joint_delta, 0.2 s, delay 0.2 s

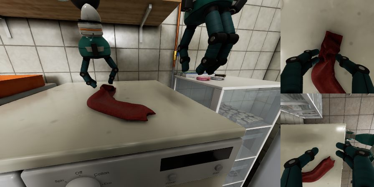R joints 113 77 -67 128 107 -93 -103, 389 -177 113, 0 -1 -100, -100 -2 0, 45, tips 0 -32 146, 12 31 147, -12 30 146. L joints 123 51 -91 100 -93 73 -2, 559 65 54, 29 -1 -96, 19 -98 6, 41, tips 0 29 145, 12 -28 146, -12 -28 146. Torso joints 399. Base. Head -10 18. Camera 190 -16 119, 94 -16 -31, -17 -99 0

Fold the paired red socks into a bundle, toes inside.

R506607542543562477462499t500500500i500499500m500500500 L515480513489545540637499t500499500i500501500m500500500
